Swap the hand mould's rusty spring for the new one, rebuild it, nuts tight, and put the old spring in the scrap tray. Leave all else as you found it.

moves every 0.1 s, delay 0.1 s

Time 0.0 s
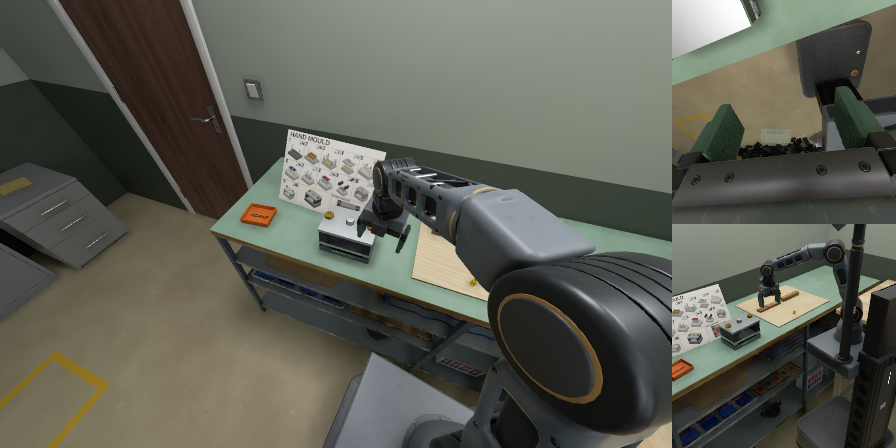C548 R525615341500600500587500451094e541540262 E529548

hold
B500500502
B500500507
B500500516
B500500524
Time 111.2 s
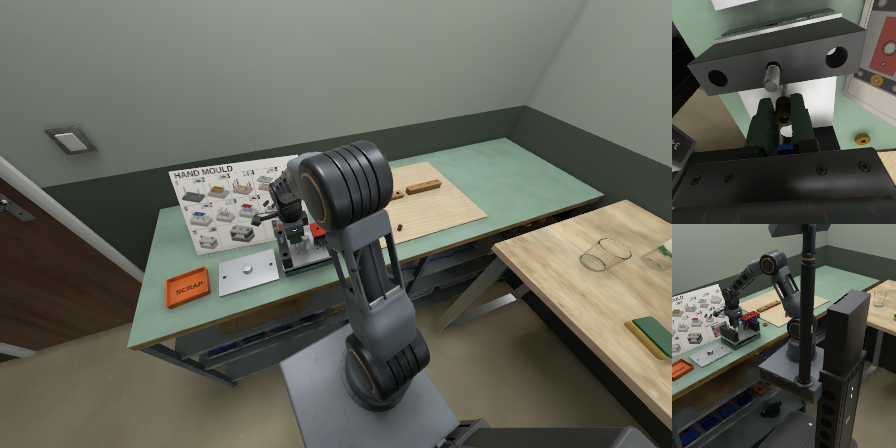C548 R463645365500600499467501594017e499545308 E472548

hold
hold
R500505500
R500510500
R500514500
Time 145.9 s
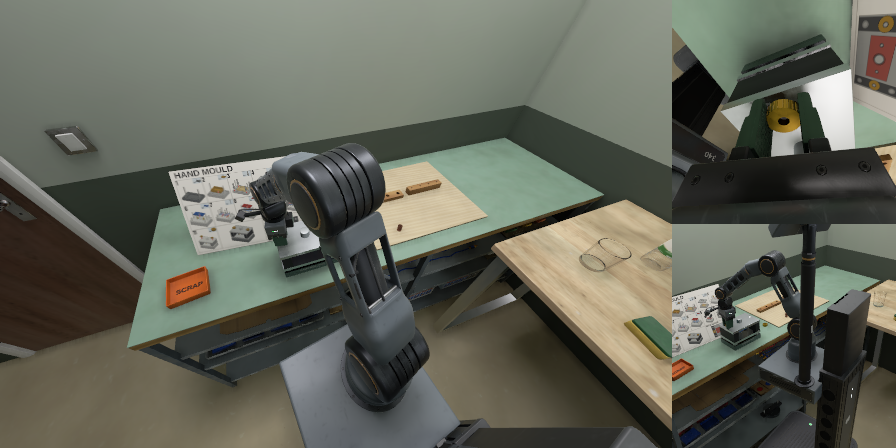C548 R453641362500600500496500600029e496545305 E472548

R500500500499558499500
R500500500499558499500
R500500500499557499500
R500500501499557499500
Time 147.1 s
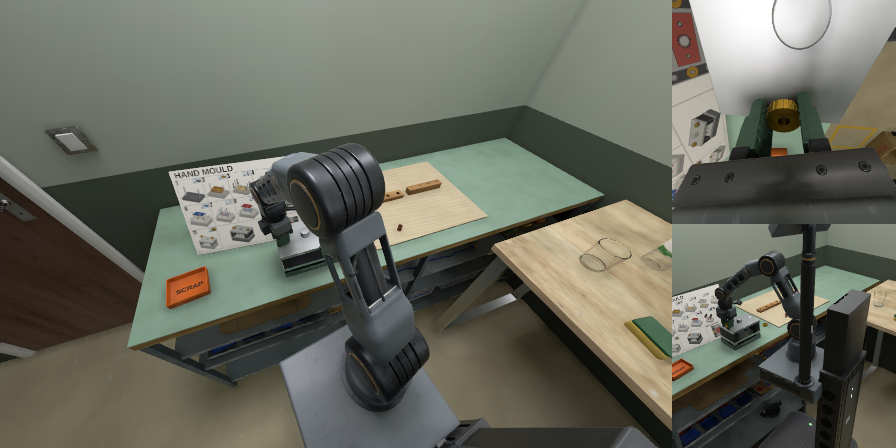C548 R453641362500600500551500414029e496545305 E472548

R501499500499558499500
R501499500499558499500
R501499500499549499510
R501499500499509499500
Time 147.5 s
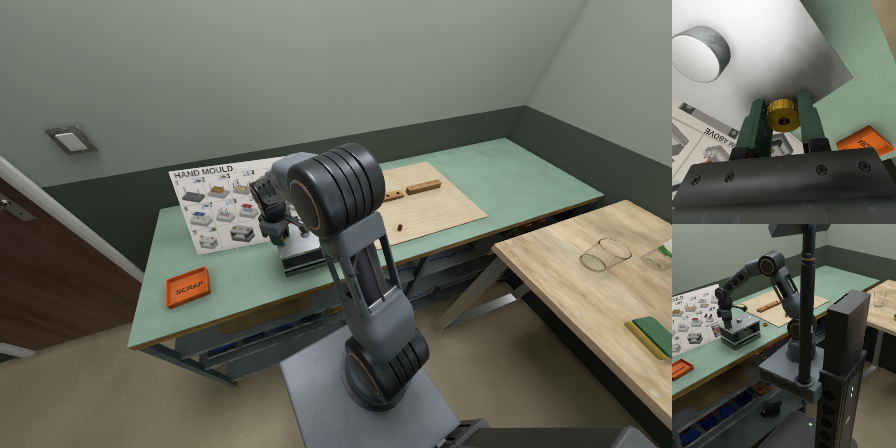C548 R453641362500600500465500406029e496545305 E472548

R501499500499465500500
R501499500499445500500
R500500500500441500500
R499501500500442500500
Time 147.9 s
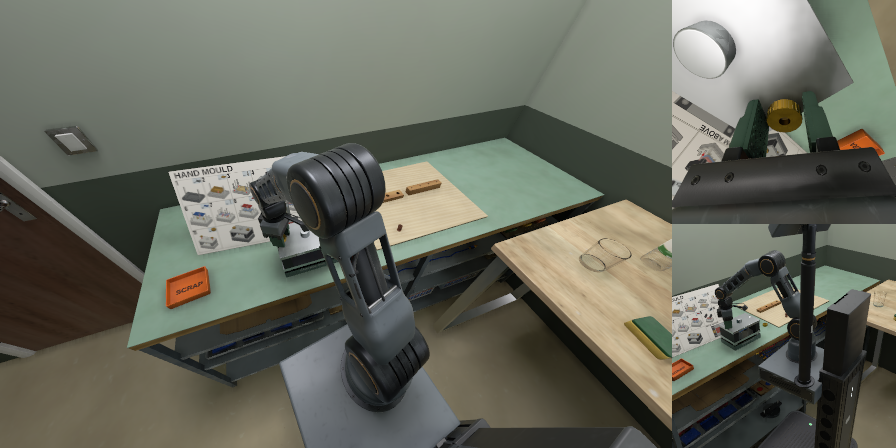C548 R453641362500600500482500402038e496545305 E472548

R500500500500442500500
R500500500500443500500
R500500500500442500500
R500500500499442500500
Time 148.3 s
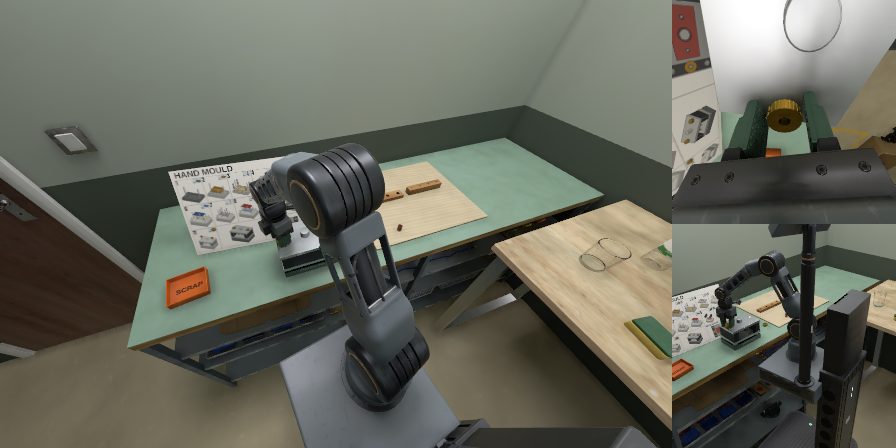C548 R453641362500600500573500432039e496545305 E472548

R500500500499442500500
R500500500500443501500
R500500500500443501500
R501500500500443500500
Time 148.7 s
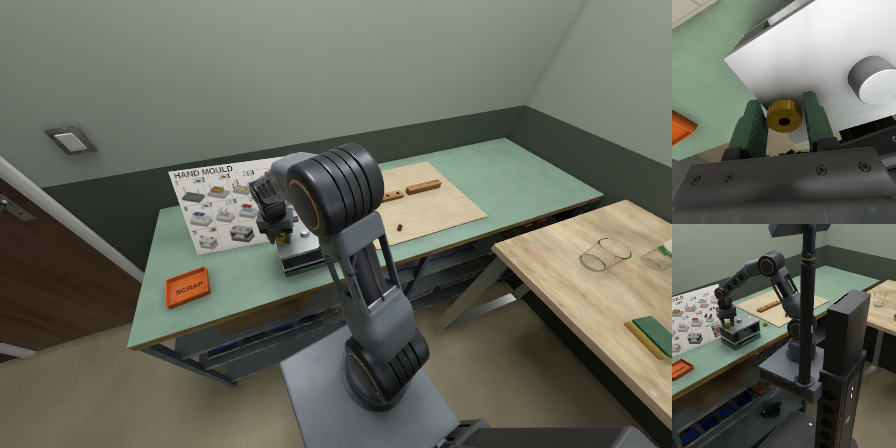C548 R453641362500600500599500514039e496545306 E472548

R500500500500443500500
R500500500500443500500
R500500500500442500500
R500500500500442501500
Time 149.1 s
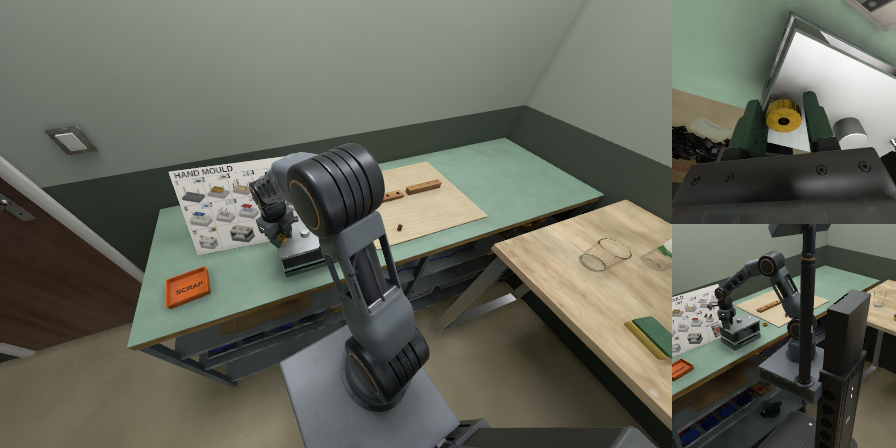C548 R453641362500600500552500585039e496545306 E472548

R500500500500442501500
R500500500500442500500
R500500500500442500500
R500500500500442500500
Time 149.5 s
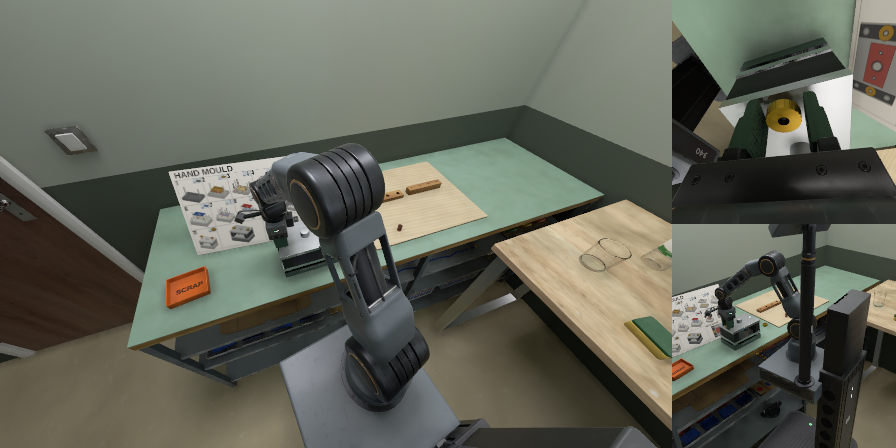C548 R453641362500600500467500594039e496545306 E472548

R501499500500443500500
R500499500500443501500
R500500500500442501481
R500500500500443500500
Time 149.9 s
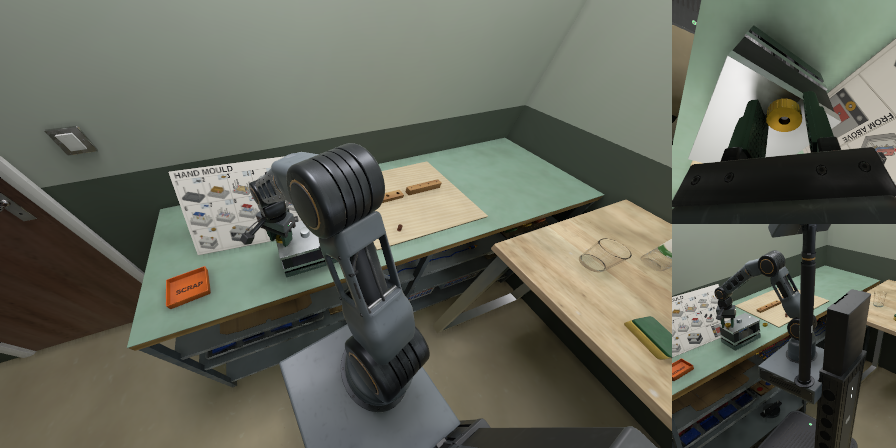C548 R453641362500600500406500534039e496545306 E472548

R500500500500447500500
R500500500500467500500
R500500500500488500500
R500500500
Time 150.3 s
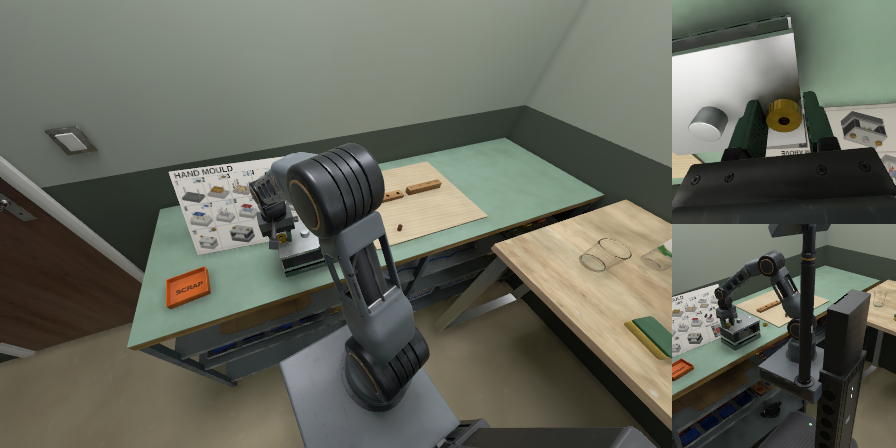C548 R453641362500600500407500464039e496545306 E472548

hold
hold
hold
R500500500500525500500
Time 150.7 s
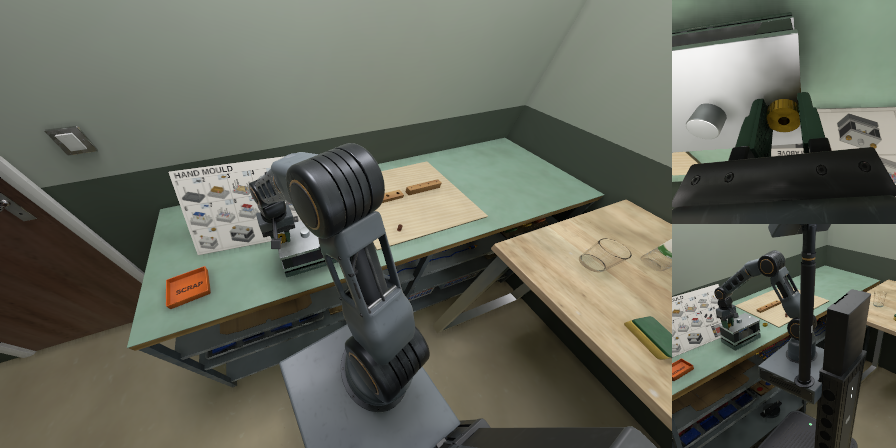C548 R453641362500600500408500461029e496545306 E472548

R500500500500550500500
R500500500500557500500
R500500500500557500500
R500500500500558500500
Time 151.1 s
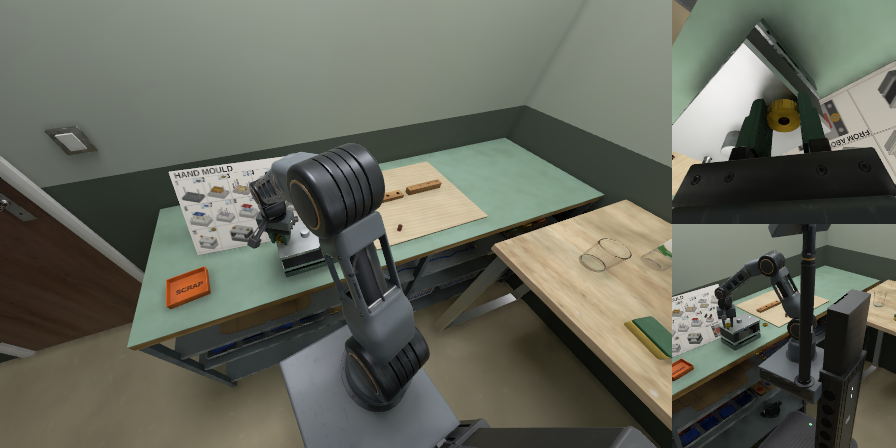C548 R453641362500600500405500530029e496545306 E472548

R500500500500558499500
R500500500500558499500
R500500500500558499500
R500500500500558499500
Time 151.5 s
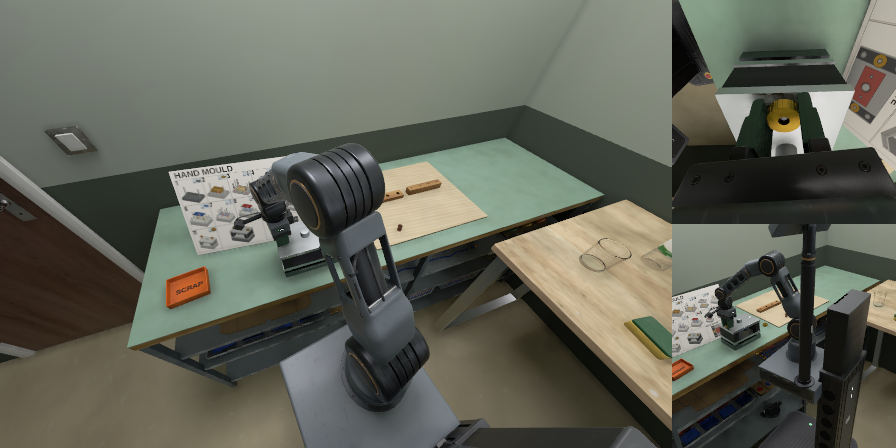C548 R453641362500600500464500593029e496545306 E472548

R500500500500557499500
R500500500499558499500
R500500500499558499500
R500500500499558499500
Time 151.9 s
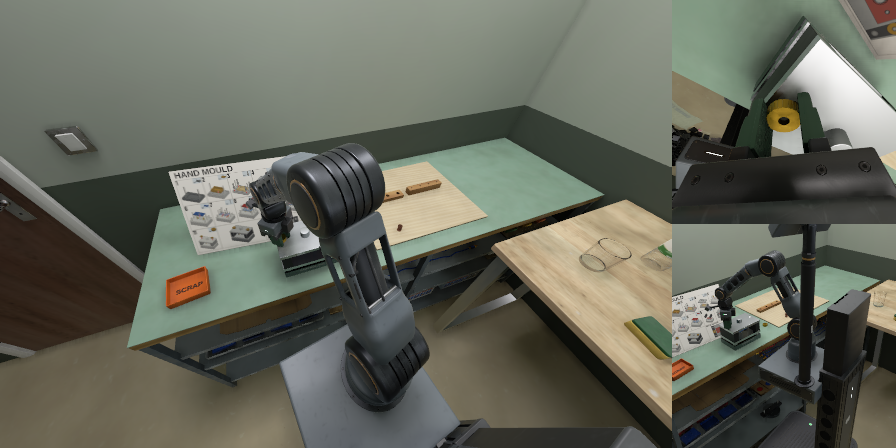C548 R453641362500600500549500587029e496545306 E472548

R500500500499557499500
R500500500499557499500
R500500500500557499500
R500500500500558499500
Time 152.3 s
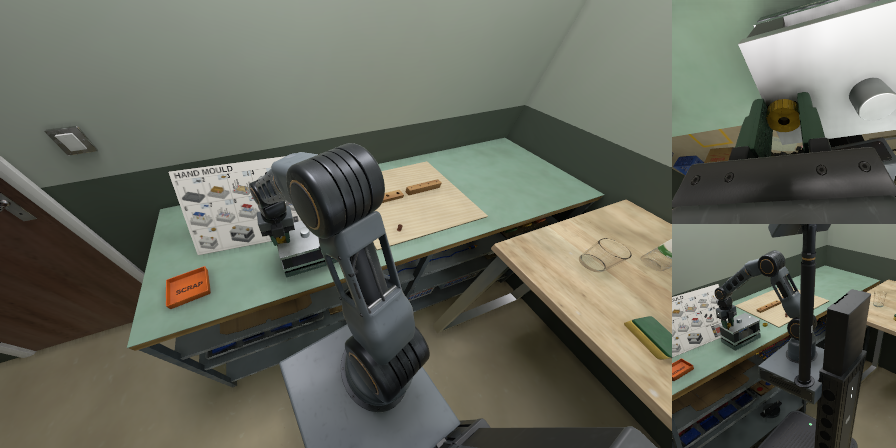C548 R453641362500600500596500528029e496545306 E472548

R500500500500558500500
R500500500500557499500
R500500500499557499500
R500500500499558499500
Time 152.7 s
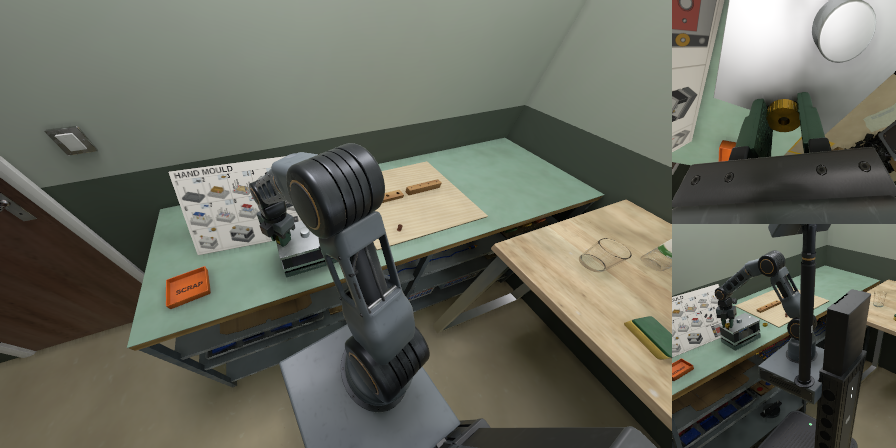C548 R453641362500600500576500435029e496545306 E472548

R500500500500557499500
R500500500499558499500
R500500500499558499500
R500500500499557499500
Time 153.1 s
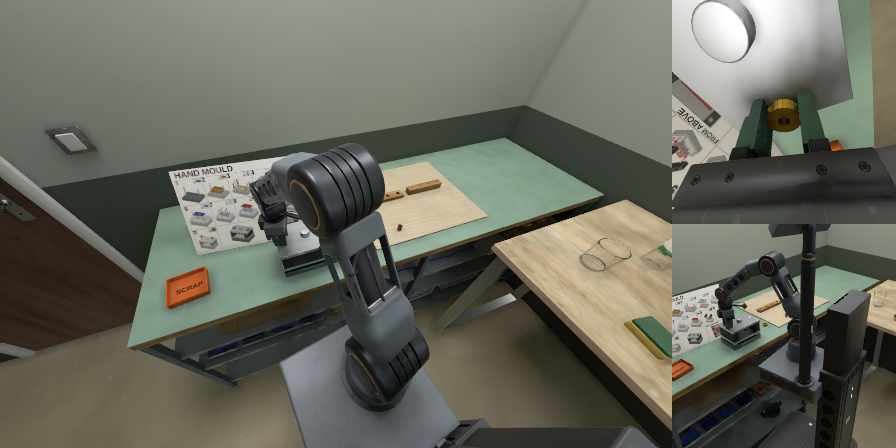C548 R453641362500600500497500400029e496545306 E472548

R500500500499550499510
R500500500499509500500
R500500500500465500500
R500500500500445500500
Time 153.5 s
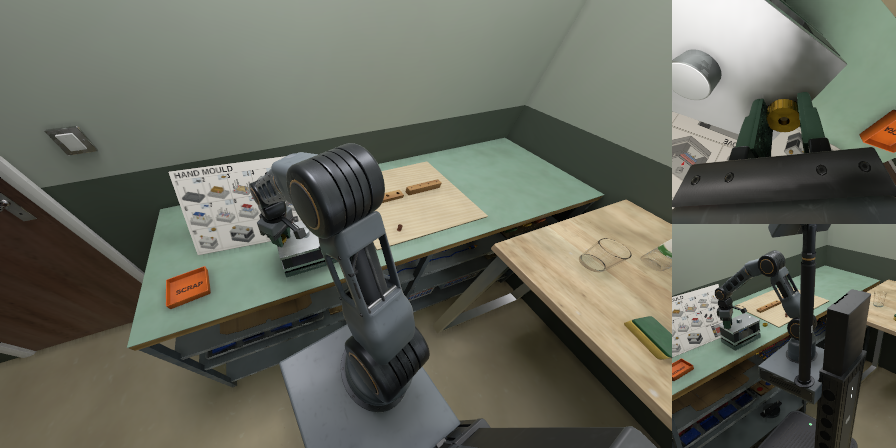C548 R453641362500600500461500408029e496545306 E472548

R500500500499442500500
R500500500500442500500
R500500501500443501500
R500500500500443501500
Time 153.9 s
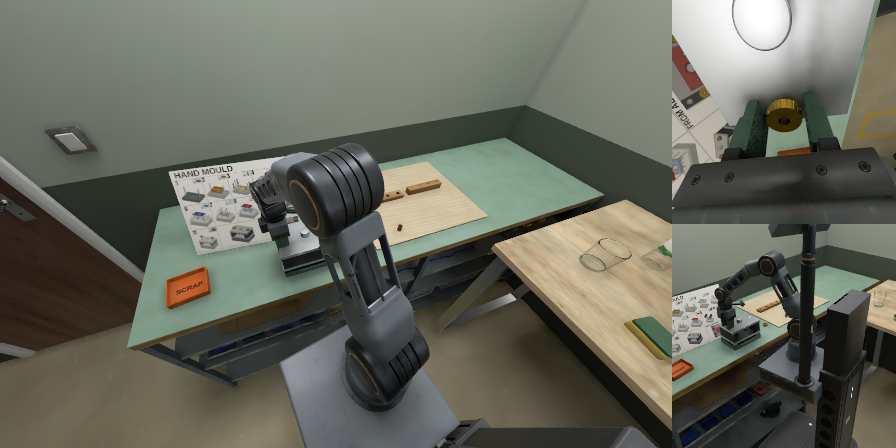C548 R453641362500600500547500412039e496545306 E472548

R501500500500442500500
R500500500500442500500
R500500500500442500500
R500500500500442500500
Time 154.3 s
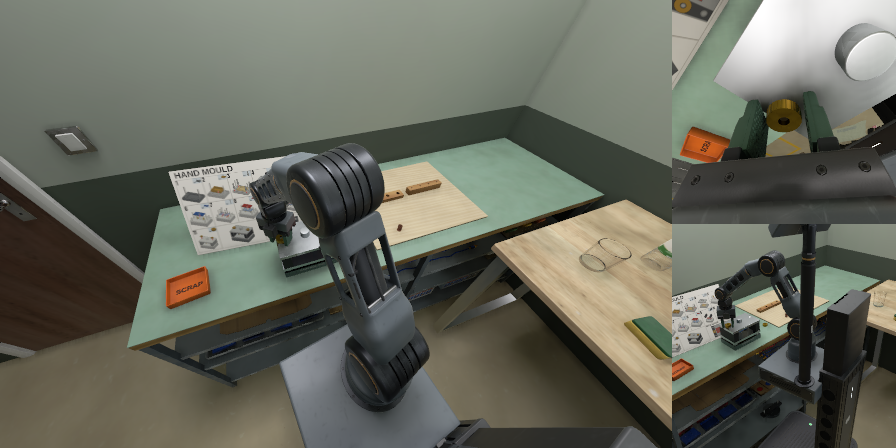C548 R453641362500600500598500480039e496545306 E472548

R500500500500443500500
R500500500500443501500
R500500500500442501500
R500499500500443500500
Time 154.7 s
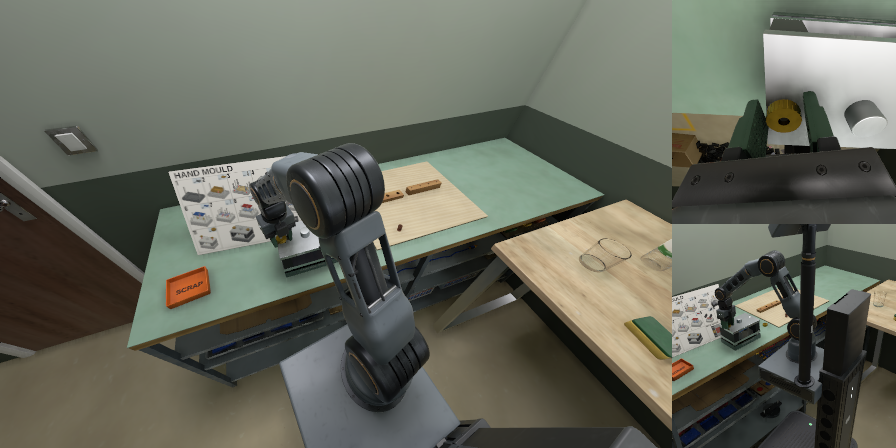C548 R453641362500600500577500564039e496545306 E472548

R500500500500442500500
R500500500500442500500
R501500500500443500500
R500500500500442500500
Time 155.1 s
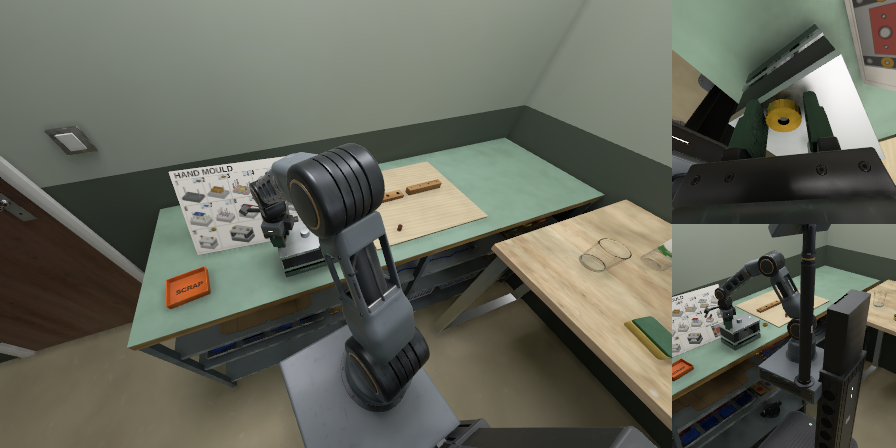C548 R453641362500600500500500600039e496545306 E472548

R500500500500442500500
R500500500500443501500
R500500500500442501500
R500500500500442500500
